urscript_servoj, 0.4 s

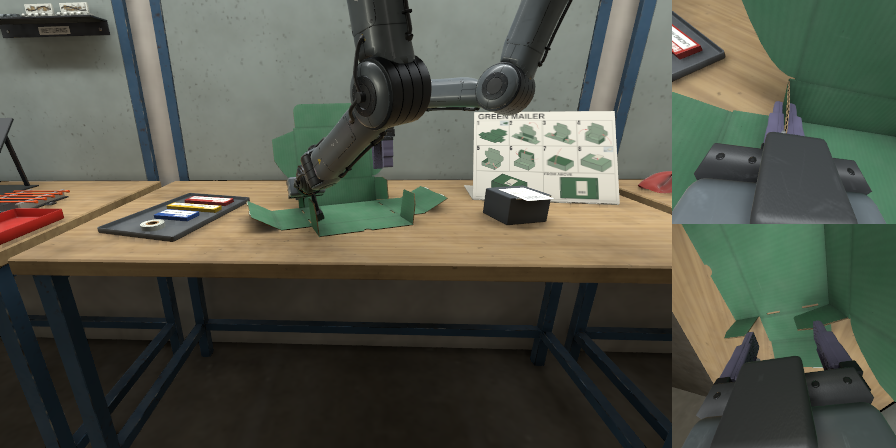R joints 3 -11 -13 90 -13 -108 -49, 390 -63 133, -22 5 -97, 94 -24 -23, 80. L joints -16 -9 5 80 -11 -2 -13, 474 170 51, 89 -14 -44, -15 -99 0, 6. Torso joints 667. Base. Camera -485 511 323, 85 -40 -34, -44 -90 -2
servoj([0.0594, -0.1930, -0.2218, 1.5635, -0.2206, -1.8791, -0.8549]) # right
rq_move(39) # right
servoj([-0.2761, -0.1484, 0.0796, 1.4021, -0.1866, -0.0383, -0.2234]) # left
rq_move(238) # left
set_torso([0.667])
set_base([0.000, 0.000, 0.0000])

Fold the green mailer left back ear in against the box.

servoj([0.0683, -0.1644, -0.2243, 1.5085, -0.1463, -1.8523, -1.0146]) # right
servoj([-0.2748, -0.1479, 0.0803, 1.3962, -0.1890, -0.0275, -0.2223]) # left
rq_move(255) # left
set_base([0.000, 0.000, -0.0001])
